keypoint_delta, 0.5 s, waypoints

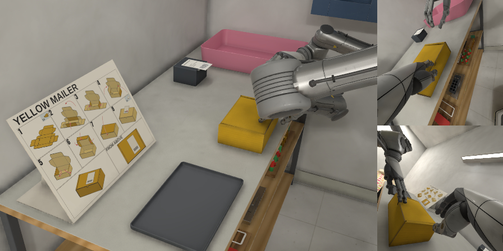R 326 600 1322, -57 73 -37, -65 -68 -33, 23, tips 15 31 135, 25 70 136, 6 70 135, -11 70 131. L 333 664 1039, 6 99 -12, 47 -13 -87, 41, tips 30 -105 101, 29 -155 104, 4 -169 106, -19 -157 105. Base. Camera 1512, 1 52 86, 100 -2 0

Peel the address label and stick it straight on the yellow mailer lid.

R449498546489506540475502556t500500499m500501500r500501500 L461460481489500499507500497t500500500i499500500m501504506r500500500 B500500500
